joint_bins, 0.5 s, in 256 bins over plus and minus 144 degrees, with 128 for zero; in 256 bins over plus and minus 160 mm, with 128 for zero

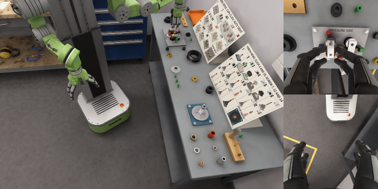R joints -8 -67 95 84 122 146 39, 330 -161 966, 0 0 -100, 0 100 0, 126, tips 18 -74 147, 18 74 147, -18 74 147, -18 -74 147. L joints 90 6 63 29 41 -121 104, 78 694 894, 0 0 -100, 89 -45 0, 20, tips 19 18 147, 18 -18 146, -18 -18 147, -18 18 147. Torso joints 749. Base. Camera 953 -222 1761, -45 32 -83, 55 83 2

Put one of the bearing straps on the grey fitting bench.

128 128 128 128 128 128 128 255 128 128 128 128 128 128 128 128 128 128 128 128 128 129 125 128 126 131 126 41 128 128 128 128 128 128 128 128 128 128 128 128 128 128 128 128
